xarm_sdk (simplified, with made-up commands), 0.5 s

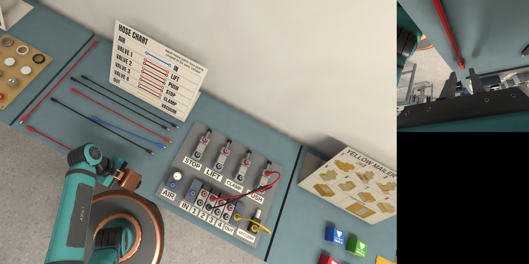R 327 121 37, 19 -61 -77, 96 30 0, 30. Base. Camera 369 -26 961, 33 9 -94, 68 -72 17
arm.set_servo_cartesian([327.0, 121.0, 37.0, 179.9, 39.9, 107.1])
arm.set_gripper_position(233)
base.move(0.0, 0.0, 0.0)

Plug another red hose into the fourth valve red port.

arm.set_servo_cartesian([326.7, 121.9, 16.7, 179.8, 39.7, 107.1])
base.move(0.0, -0.1, 0.0)
